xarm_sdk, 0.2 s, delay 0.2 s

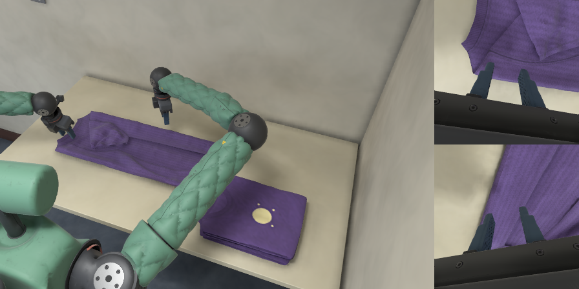R 826 -24 124, 3 1 -100, -80 -60 -3, 40. L 620 324 96, 27 -2 -96, -2 -100 2, 40. Base. Camera -267 -603 1192, 68 21 -71, 33 -94 3
right.set_servo_cartesian([826.2, -24.0, 124.1, -178.1, -0.7, -53.4])
right.set_gripper_position(310)
left.set_servo_cartesian([620.3, 324.0, 96.0, 179.1, -15.4, -0.6])
left.set_gripper_position(307)
base.move(0.0, 0.0, 0.0)

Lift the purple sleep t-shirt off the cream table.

right.set_servo_cartesian([840.3, 47.6, 126.1, -179.9, -0.2, -44.2])
left.set_servo_cartesian([616.7, 339.6, 92.7, 178.9, -12.4, -0.6])
